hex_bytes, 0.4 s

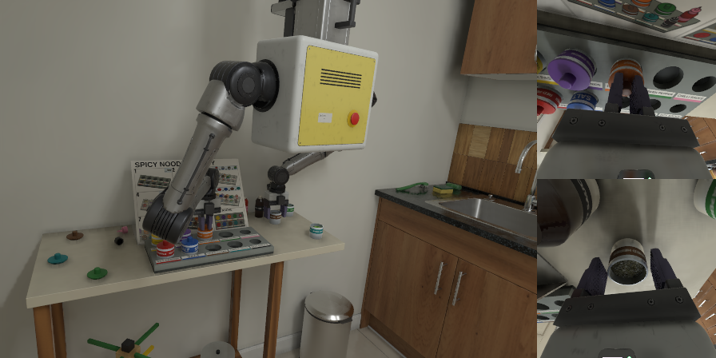R 65 499 1388, 0 100 0, 88 0 47, 68. L -190 466 1131, 0 100 0, 88 0 47, 14. Base. Camera 537, 2 24 97, 100 -8 0

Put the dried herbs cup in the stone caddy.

8028058088008008007B5805801770800800800E97800800800
